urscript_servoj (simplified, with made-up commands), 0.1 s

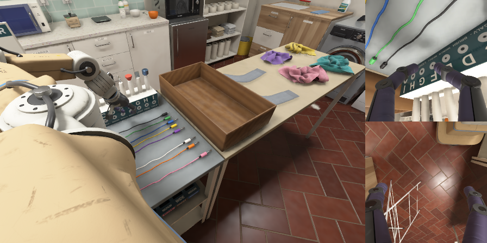R joints -29 146 23 111 -51 35 60, 365 -367 252, 0 0 -100, 0 100 0, 126, tips 0 -74 146, 0 74 147. L joints 87 118 -104 109 -50 -20 32, 191 686 93, 30 33 -89, -73 68 0, 25, tips 0 21 146, 0 -20 147. Torso joints 536. Base. Head 55 44. Camera 63 69 590, 41 59 -70, 82 -57 0
right: servoj([-0.5108, 2.5450, 0.3953, 1.9333, -0.8987, 0.6095, 1.0440])
right: rq_move(0)
right: set_thumb([0.000, -0.074, 0.146])
right: set_index([0.000, 0.074, 0.147])
left: servoj([1.5245, 2.0654, -1.8233, 1.9029, -0.8808, -0.3421, 0.5569])
left: rq_move(205)
left: set_thumb([0.000, 0.021, 0.146])
left: set_index([0.000, -0.020, 0.147])
set_torso([0.536])
set_base([0.000, 0.000, 0.0000])
set_head([0.9610, 0.7673])

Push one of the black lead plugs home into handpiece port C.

left: servoj([1.5187, 2.0122, -1.8330, 1.8539, -0.8178, -0.2713, 0.4148])
left: rq_move(204)
left: set_index([0.000, -0.021, 0.146])
set_base([0.000, 0.000, 0.0001])
set_head([0.9590, 0.7668])
